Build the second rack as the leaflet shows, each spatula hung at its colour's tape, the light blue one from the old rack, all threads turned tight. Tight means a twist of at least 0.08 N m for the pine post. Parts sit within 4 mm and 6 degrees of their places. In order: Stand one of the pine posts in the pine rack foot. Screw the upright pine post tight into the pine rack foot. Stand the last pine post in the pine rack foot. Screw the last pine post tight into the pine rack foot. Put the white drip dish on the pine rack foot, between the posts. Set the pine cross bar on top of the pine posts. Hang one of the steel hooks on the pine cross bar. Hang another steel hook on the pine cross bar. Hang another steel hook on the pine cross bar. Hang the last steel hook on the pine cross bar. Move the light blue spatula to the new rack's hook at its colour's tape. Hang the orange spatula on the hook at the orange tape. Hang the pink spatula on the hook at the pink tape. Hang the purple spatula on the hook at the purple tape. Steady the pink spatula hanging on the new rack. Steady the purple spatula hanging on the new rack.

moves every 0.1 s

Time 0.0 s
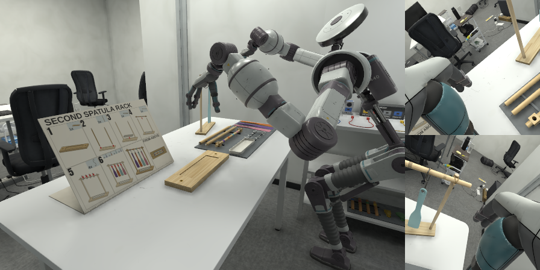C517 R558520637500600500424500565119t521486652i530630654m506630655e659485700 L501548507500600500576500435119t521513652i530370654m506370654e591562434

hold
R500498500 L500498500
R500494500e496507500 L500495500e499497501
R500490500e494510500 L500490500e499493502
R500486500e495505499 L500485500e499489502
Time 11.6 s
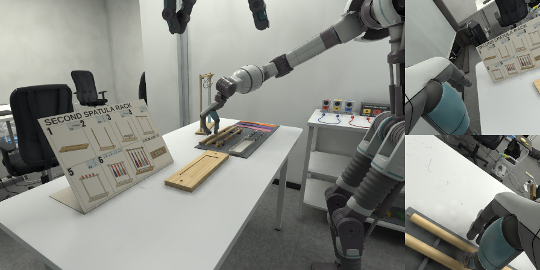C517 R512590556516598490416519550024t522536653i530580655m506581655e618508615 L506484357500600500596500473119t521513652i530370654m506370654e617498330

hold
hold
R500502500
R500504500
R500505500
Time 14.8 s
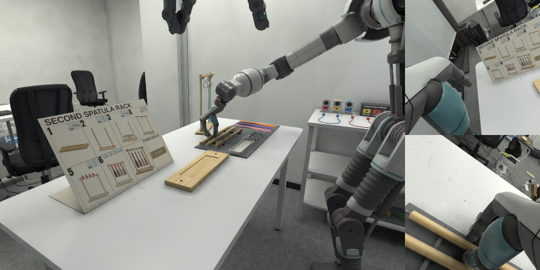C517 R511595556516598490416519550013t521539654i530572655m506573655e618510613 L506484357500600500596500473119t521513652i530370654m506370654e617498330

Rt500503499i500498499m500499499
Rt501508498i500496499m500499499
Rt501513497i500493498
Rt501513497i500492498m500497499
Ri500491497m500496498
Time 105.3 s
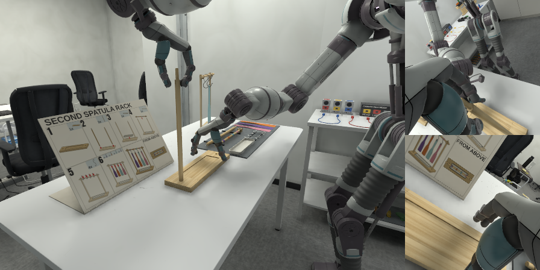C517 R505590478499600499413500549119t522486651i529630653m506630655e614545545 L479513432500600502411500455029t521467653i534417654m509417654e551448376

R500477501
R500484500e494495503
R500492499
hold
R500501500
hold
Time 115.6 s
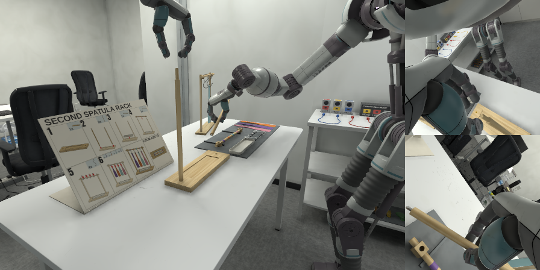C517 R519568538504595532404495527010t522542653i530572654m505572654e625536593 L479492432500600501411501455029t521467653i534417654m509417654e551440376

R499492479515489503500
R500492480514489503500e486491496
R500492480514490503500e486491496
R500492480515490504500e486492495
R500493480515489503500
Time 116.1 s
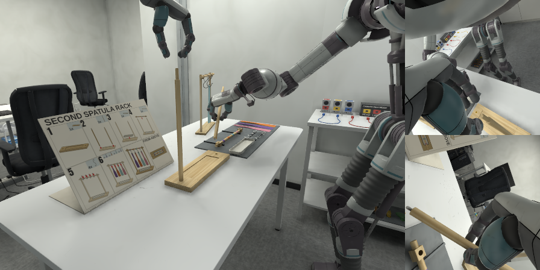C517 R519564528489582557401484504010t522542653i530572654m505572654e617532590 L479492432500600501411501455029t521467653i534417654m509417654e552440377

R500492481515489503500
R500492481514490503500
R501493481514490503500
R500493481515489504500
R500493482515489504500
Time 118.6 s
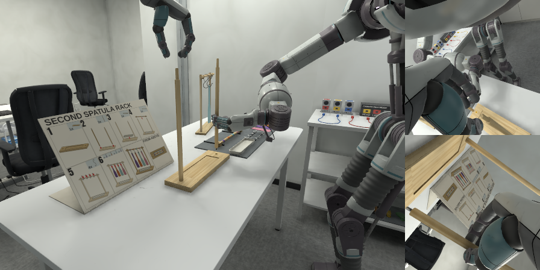C517 R516559494429500570430501429010t521542653i530572654m505572654e597517578 L479492432500600502411501455029t521467653i534417654m509417654e552440376

R500503498
R499506496501500500500
R500507495m501490495
R500506496501500500500
R500504498
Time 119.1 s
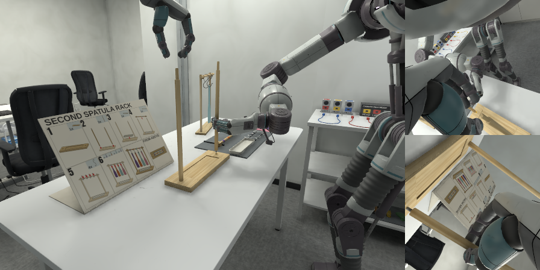C517 R516562493429499570430502429010t521542653i530572654m505572654e597519576 L479492432500600502411501455029t521467653i534417654m509417654e552440376

hold
hold
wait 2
R499500500500500499500
R499501501
R499503501
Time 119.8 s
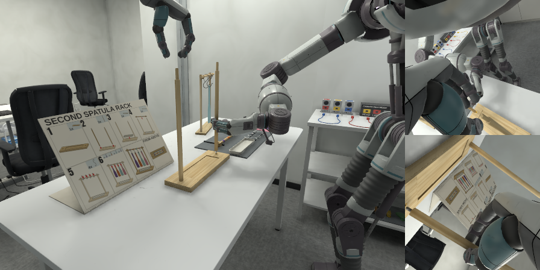C517 R516562493429500570430502429010t521542653i530572654m506572654e597519576 L479492432500600502411501455029t521467653i534417654m509417654e552440376

R500504500
R500504500
R500504500
R500500500
hold
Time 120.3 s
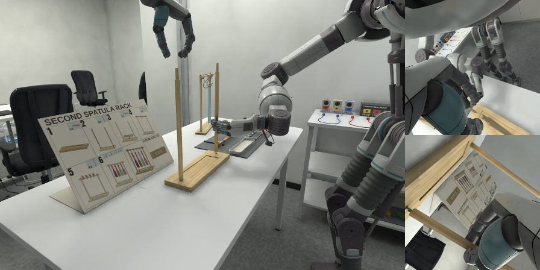C517 R516563493429500570430502429010t521542653i530572654m505572654e597519576 L479492432500600502411501455029t521467653i534417654m509417654e552440376

hold
hold
hold
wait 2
R500498500
R500497500
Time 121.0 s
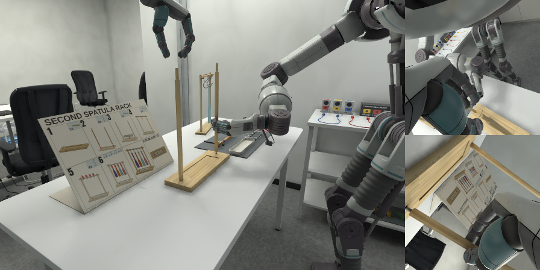C517 R516563493429500570430502429010t521542653i530572654m505572654e597519576 L479492432500600502411501455029t521467653i534417654m509417654e552440376

R500497500500500499500
R501499500
R501501500
R501503500
R500504500
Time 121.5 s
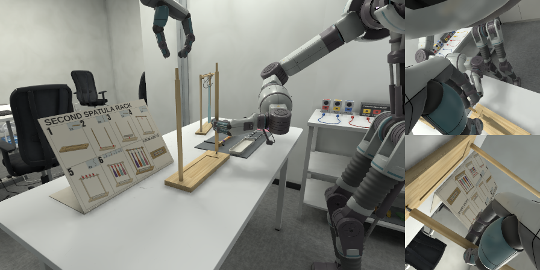C517 R516563493429501570430503429010t521542653i530572654m505572654e597519576 L479492432500600502411501455029t521467653i534417654m509417654e552440376

R500504500
R500500500
hold
hold
hold
hold
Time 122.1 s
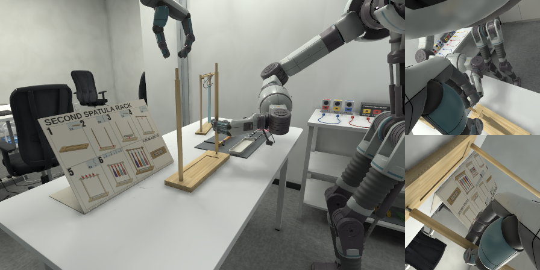C517 R516563493429501570430503429010t521542653i530572654m505572654e597519576 L479492432500600502411501455029t521467653i534417654m509417654e552440376

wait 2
R500499500
R500497500
R499497500
R498498500
R498501500
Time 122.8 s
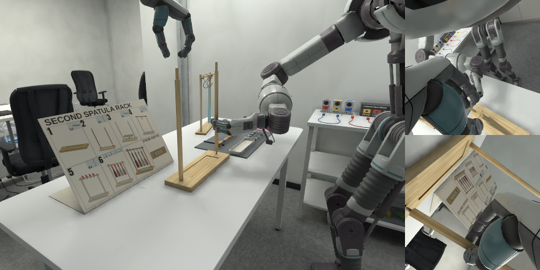C517 R515562493429501570430503429010t521542653i530572654m505572654e597519576 L479492432500600502411501455029t521467653i534417654m509417654e552440376

R499502500
R500504500
R500504500
R500505500
R500500500
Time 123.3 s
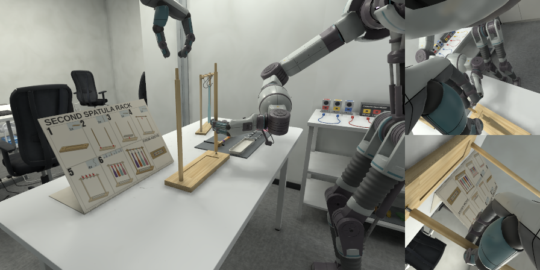C517 R515563493429500570430503429010t521542653i530572654m505572654e597520576 L479492432500600502411501455029t521467653i534417654m509417654e552440376

hold
R500500500
hold
hold
hold
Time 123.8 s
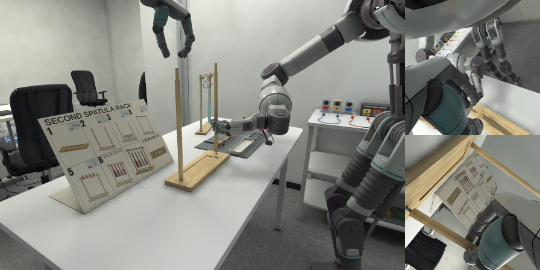C517 R515563493429501570430503429010t521542653i530572654m505572654e598520576 L479492432500600502411501455029t521467653i534417654m509417654e551440376

R500499500
R500497500
R501497500499500501500
R503498499
R504500499
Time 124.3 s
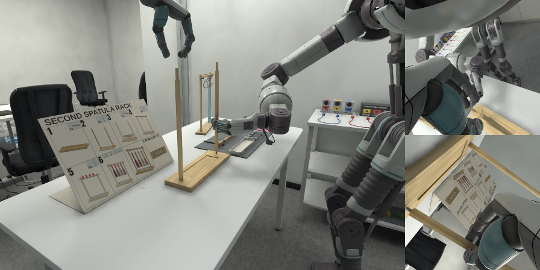C517 R516562492429501570430502429010t521542653i530572654m506572654e598520576 L479492432500600502411501455029t521467653i534417654m509417654e552440376

R503502499
R501504500
R500504500
R500504500
R500505500
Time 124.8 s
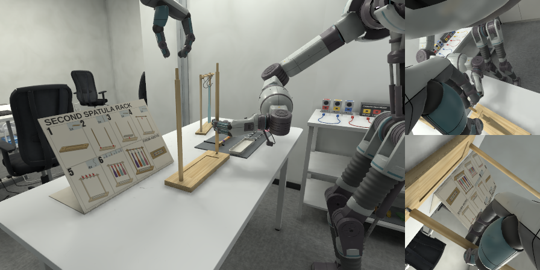C517 R516563492429500570430501429010t521542653i530572654m505572654e598521576 L479492432500600502411501455029t521467653i534417654m509417654e552440376

R500500500
hold
R500500500500500500500
hold
hold
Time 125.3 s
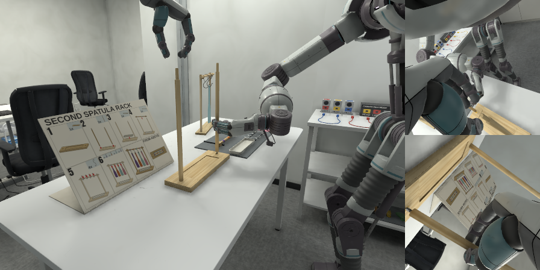C517 R516563492429500570430502429010t521541653i530572654m505572654e598521576 L479492432500600502411501455029t521467653i534417654m509417654e551440376

hold
R500499500
R500497500
R499496501
R498498501
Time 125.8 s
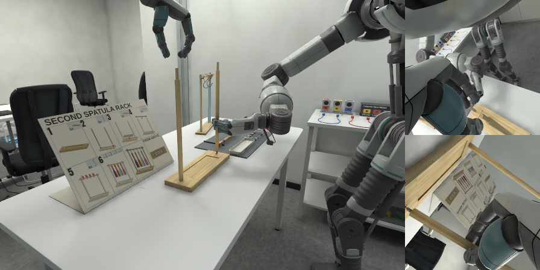C517 R516562492429500570430502429010t521541653i530572654m506572654e598521576 L479492432500600502411501455029t521467653i534417654m509417654e552440376

R498500501
R499502500
R500503500 L500500500
R500504500
R500505500
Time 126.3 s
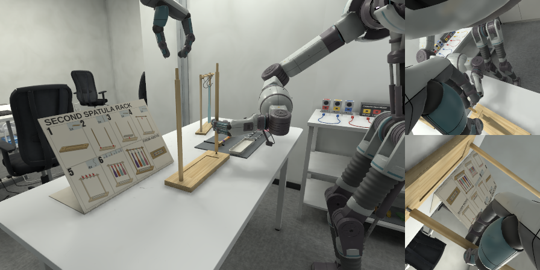C517 R516563493429500570430502429010t521541653i530572654m506572654e599521576 L479492432500600502411501455029t521467653i534417654m509417654e552440376

R500505500
R500504500
R500504500
R500504500
R500500500 L500500500
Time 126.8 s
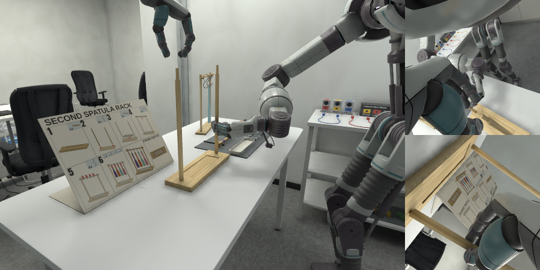C517 R516565493429500570430501429010t521541653i530572654m505572654e599522575 L479492432500600502411501455029t521467653i534417654m509417654e552440376

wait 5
Rt503520493i499487495
Rt501510497i500494498m500495498
Rt499500500i501500500m500500501
Rt500499500i500501500m500501500
Ri500501500
Rt500500499i500501500m500501500
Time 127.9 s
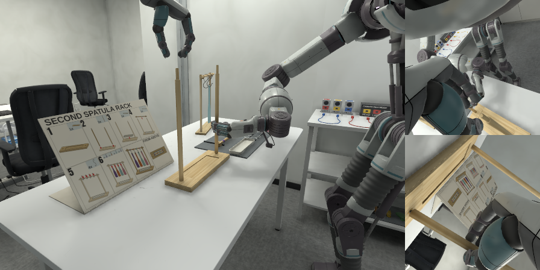C517 R516565493429500570430502429014t521539653i530574655m505573654e599522575 L479492432500600502411501455029t521467653i534417654m509417654e552440376

Rt500499500i500501500m500502500
Rt500495500i500506500m500506500
Rt501491501i500510500m500511500
Rt501493500m500509500
Rt501497500
hold
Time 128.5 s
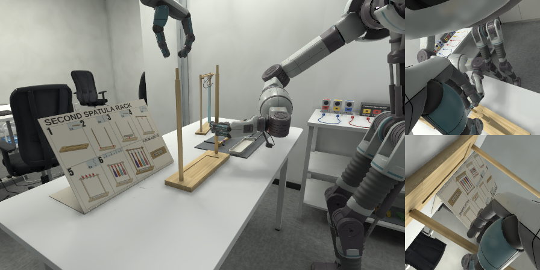C517 R516565493429500570430502429033t521531653i530584655m505585655e599522576 L479492432500600502411501455029t521467653i534417654m509417654e552440376

hold
R505500495
R513500488
R520500480
R524500476e501509483
